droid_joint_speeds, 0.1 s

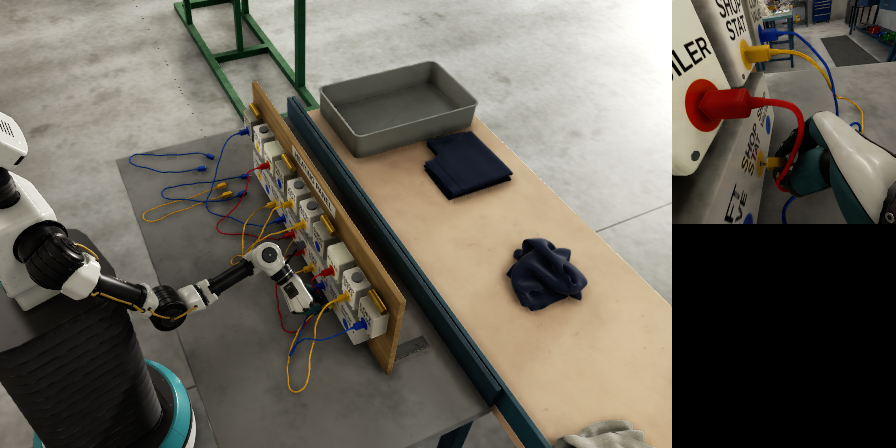R joints 32 14 67 -40 -81 130, 573 -496 69, 59 -34 -73, -50 -87 0, 2, tips 12 34 124, 18 57 126, 6 45 62, -10 42 56, -22 41 51. Torso joints 369. Base. Camera -137 -1261 1506, 48 50 -72, 75 -66 4

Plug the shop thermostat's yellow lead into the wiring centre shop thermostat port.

[0.14, -0.04, -0.23, -0.08, -0.01, 0.11, 1.00, 0.000, 0.000, 0.000, 0.000, 0.000, 0.000, 0.000, 0.000, 0.000, 0.000, 0.000, 0.000, 0.000, 0.000, 0.000, 0.000, 0.000, 0.000, 0.00]
